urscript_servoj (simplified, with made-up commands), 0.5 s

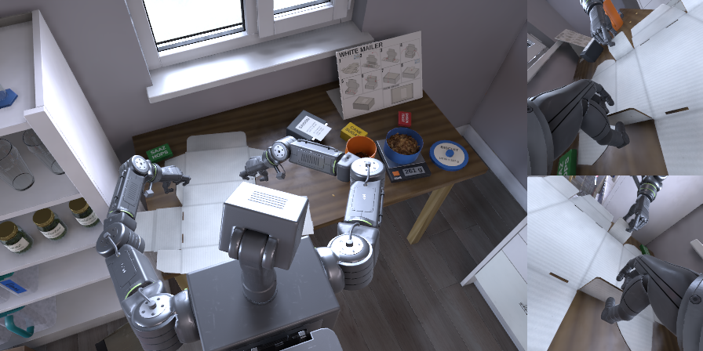R joints 69 40 -88 77 103 -42 -43, 577 -129 62, 2 5 -100, 39 92 5, 21, tips 13 16 90, 14 63 91, 5 36 62, -8 34 55, -18 33 50. L joints 65 21 -65 41 102 -67 -75, 633 131 61, 1 -5 -100, -16 98 -5, 21, tips 14 -16 90, 14 -62 92, 5 -37 63, -8 -34 56, -18 -33 50. Torso joints 704. Base. Camera -223 55 1261, 55 -15 -82, -31 -95 -3
right: servoj([1.2047, 0.6968, -1.5300, 1.3500, 1.8036, -0.7405, -0.7520])
right: rq_move(189)
right: set_thumb([0.013, 0.016, 0.090])
right: set_index([0.014, 0.063, 0.091])
right: set_middle([0.005, 0.036, 0.062])
right: set_ring([-0.008, 0.034, 0.055])
right: set_little([-0.018, 0.033, 0.050])
left: servoj([1.1285, 0.3639, -1.1322, 0.7121, 1.7812, -1.1682, -1.3079])
left: rq_move(188)
left: set_thumb([0.014, -0.016, 0.090])
left: set_index([0.014, -0.062, 0.092])
left: set_middle([0.005, -0.037, 0.063])
left: set_ring([-0.008, -0.034, 0.056])
left: set_little([-0.018, -0.033, 0.050])
set_torso([0.704])
set_base([0.000, 0.000, 0.0000])

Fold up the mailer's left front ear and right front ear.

right: servoj([1.1985, 0.6947, -1.5287, 1.3444, 1.8043, -0.7378, -0.7584])
right: rq_move(220)
right: set_thumb([0.014, 0.021, 0.090])
right: set_index([0.014, 0.053, 0.091])
left: servoj([1.1250, 0.3593, -1.1304, 0.7013, 1.7814, -1.1664, -1.3169])
left: rq_move(219)
left: set_thumb([0.014, -0.021, 0.091])
left: set_index([0.015, -0.053, 0.092])
left: set_middle([0.005, -0.036, 0.063])
left: set_ring([-0.009, -0.034, 0.056])
set_base([0.000, 0.000, 0.0003])
